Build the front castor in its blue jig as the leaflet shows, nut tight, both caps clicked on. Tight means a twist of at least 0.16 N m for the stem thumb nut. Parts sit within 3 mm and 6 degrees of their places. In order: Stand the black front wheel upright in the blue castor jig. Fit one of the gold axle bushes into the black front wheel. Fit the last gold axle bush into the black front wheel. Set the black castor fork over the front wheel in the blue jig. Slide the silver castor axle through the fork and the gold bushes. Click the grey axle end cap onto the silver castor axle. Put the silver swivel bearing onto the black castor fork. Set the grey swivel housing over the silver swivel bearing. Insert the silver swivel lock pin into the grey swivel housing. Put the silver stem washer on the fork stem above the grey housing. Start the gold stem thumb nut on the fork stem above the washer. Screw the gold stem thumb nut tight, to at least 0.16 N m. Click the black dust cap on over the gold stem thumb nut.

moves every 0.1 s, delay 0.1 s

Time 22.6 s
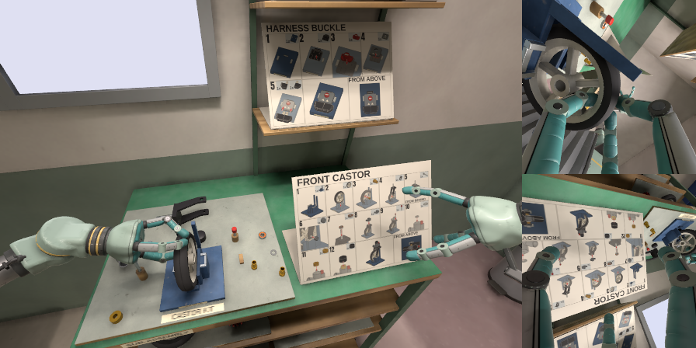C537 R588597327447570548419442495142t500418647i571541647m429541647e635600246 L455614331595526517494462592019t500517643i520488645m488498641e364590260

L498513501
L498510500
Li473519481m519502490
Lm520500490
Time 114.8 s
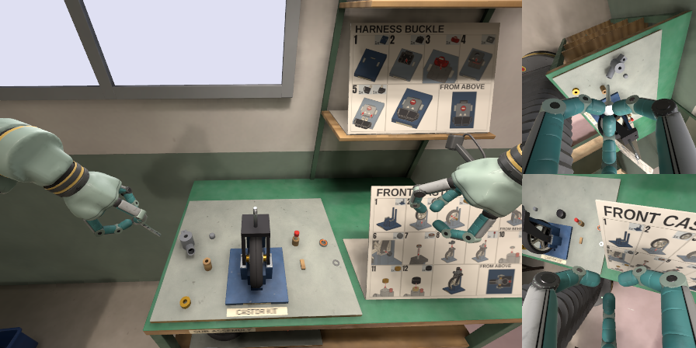C537 R584584324474592529591534474027t500478633i519511632m481511633e641556257 L430599335529592526477481595012t500514632i513493632m488493632e365568274

hold
R501498498
R501498498
hold
hold
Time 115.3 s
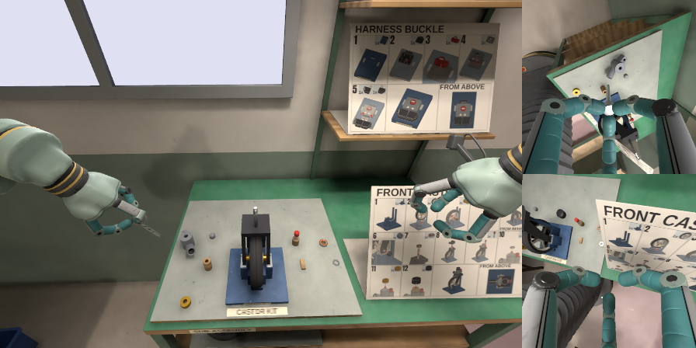C537 R584584324474592530591534474027t500478633i519511632m481511633e641556257 L430599335529592526477481595012t500514632i513493632m488493632e365568274

hold
B500501503
B501503512
B501507526
B502511540
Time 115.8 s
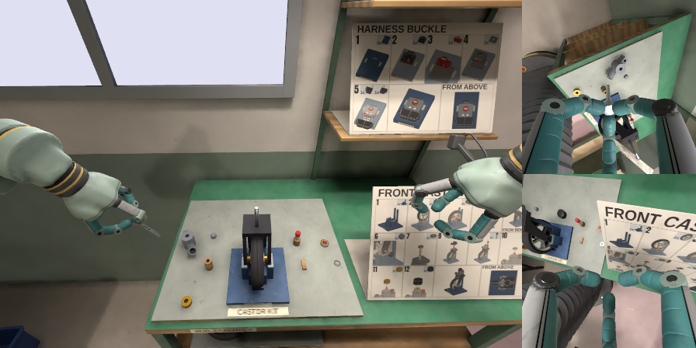C537 R584584324474592530590534474027t500478633i519511632m481511633e640556259 L430599335529592526477481595012t500514632i513493632m488493632e363568273

B502515552
B503518561
B503521569
B503522575
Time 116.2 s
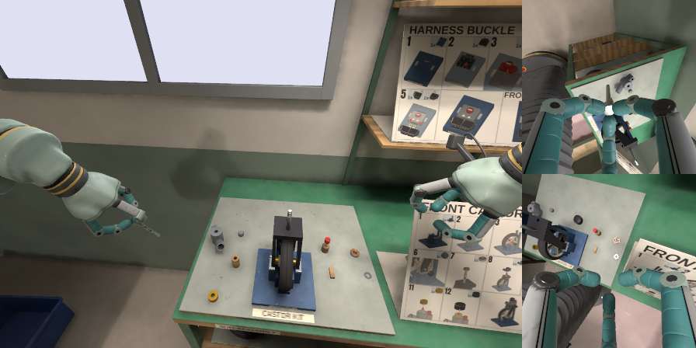C537 R584584324474592530591534474027t500478633i519511632m481511633e639556261 L429599335529592526477481595012t500514632i513493632m488493632e362568270

L500498498 B502522578
B502522578
B503522575
B503520570
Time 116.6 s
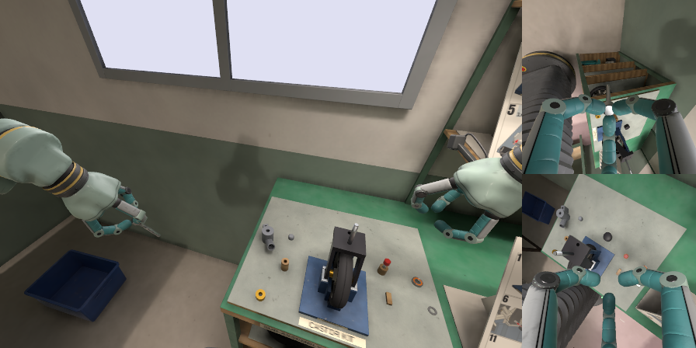C537 R584584324474592529591534474027t500478633i519511632m481511633e639556261 L430599334529592526477481595012t500514632i513493632m488493632e362568270

B502518562
B502515552
Lt500487490m515510487 B502512540
B501508527
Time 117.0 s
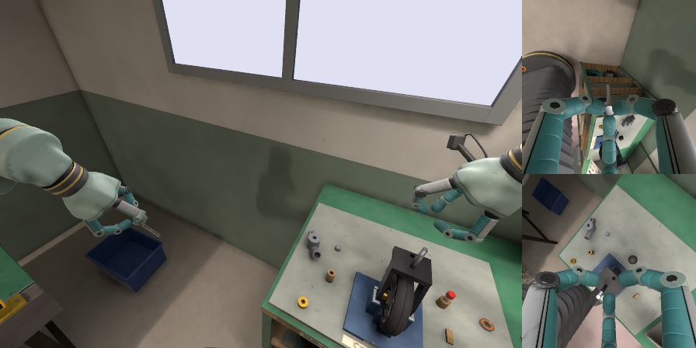C537 R584584324474592529591533474027t500478633i519511632m481511633e641556259 L430599335529592526477481595012t500514632i513493632m488493632e364568272

B500504513
hold
hold
hold
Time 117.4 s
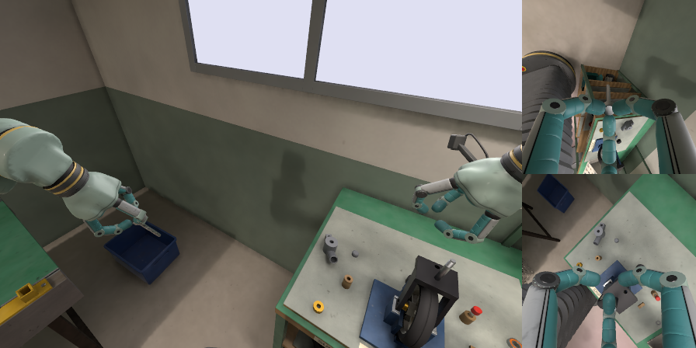C537 R584584324474592530591534474027t500478633i519511632m481511633e642556257 L430599335529592526477481595012t500514632i513493632m488493632e365568274

hold
hold
hold
hold
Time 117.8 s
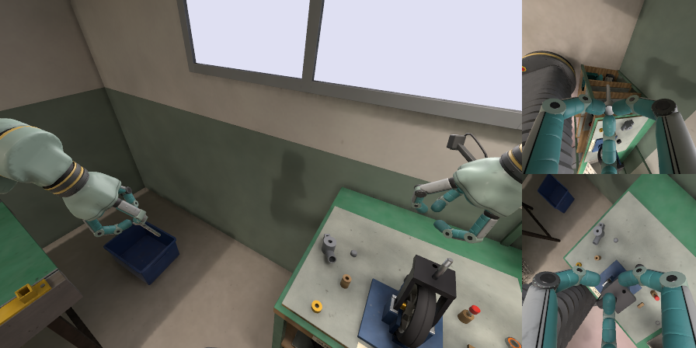C537 R584584324474592530591534474027t500478633i519511632m481511633e641556257 L430599335529592526477481595012t500514632i513493632m488493632e365568274

hold
hold
hold
Re499493500
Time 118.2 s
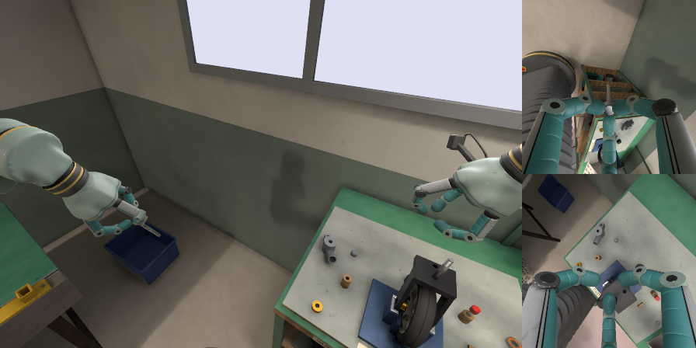C537 R584584324474592530591534474027t500478633i519511632m481511633e641556257 L430599335529592526477481595012t500514632i513493632m488493632e365568274

Re500487497
Re501483494
Re500482495
Re500481494
